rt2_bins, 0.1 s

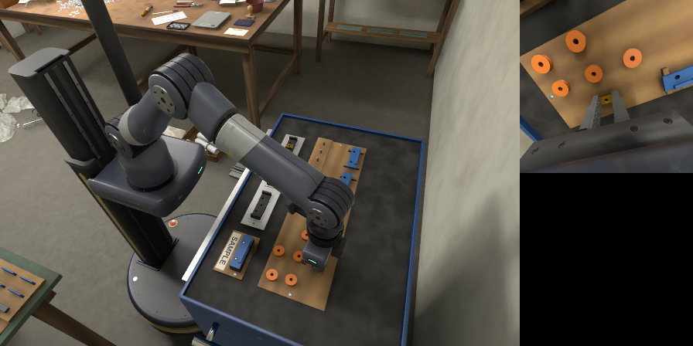R 639 -139 14, 0 0 -100, 11 99 0, 21. Base. Camera 679 -470 678, -30 60 -74, 92 38 -7

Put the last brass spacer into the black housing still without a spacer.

0 128 128 132 128 128 128 231 128 128 128
